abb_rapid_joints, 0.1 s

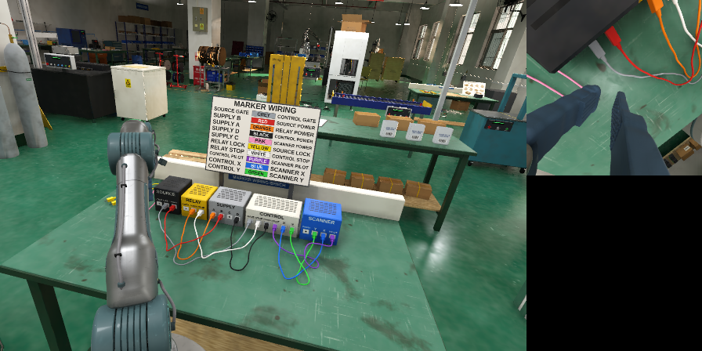R joints -19 50 55 -2 91 -95, 644 197 905, -24 -12 -96, -88 -39 27, 21. Torso joints 44. Base. Camera -337 -197 1481, 91 -3 -41, 0 -100 8
MoveAbsJ [-18.6,49.5,55.1,-2.2,90.6,-95.1], vmax, fine, tool0;
g_MoveTo 20.8;
Set_torso [44.3];
Set_base [0.0,0.0,0.0];

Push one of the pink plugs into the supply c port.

MoveAbsJ [-21.5,49.6,55.3,-6.9,88.9,-114.9], vmax, fine, tool0;
Set_base [0.2,0.0,0.0];
